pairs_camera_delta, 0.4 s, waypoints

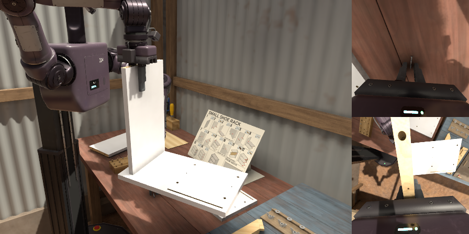R -113 -91 788, 0 94 34, 87 17 -47, 16. L -101 343 1194, -1 95 31, -98 6 -21, 18. Base. Camera 711, 1 -95 -31

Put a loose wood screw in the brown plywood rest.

R: position x=+0 y=-5 z=-2 rotation rx=-0.5 ry=+0.2 rz=-1.5 grip=-16 | L: position x=+0 y=-1 z=+0 rotation rx=-0.1 ry=+0.0 rz=-0.1 grip=-18 | base forward=+0 left=+0 turn_left=+0.0
